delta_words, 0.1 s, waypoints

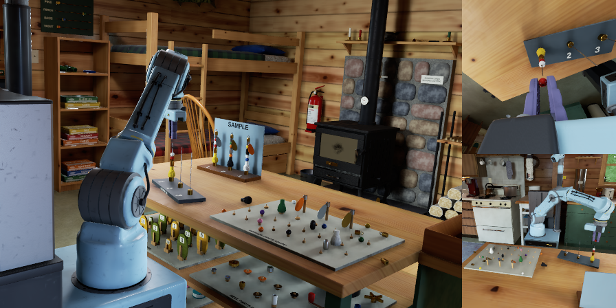R -183 257 1610, 3 100 0, 45 -1 -89, 12. Base. Camera 432, 1 19 98, 100 -6 0

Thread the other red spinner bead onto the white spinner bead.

R down 8 close 2 B500499500
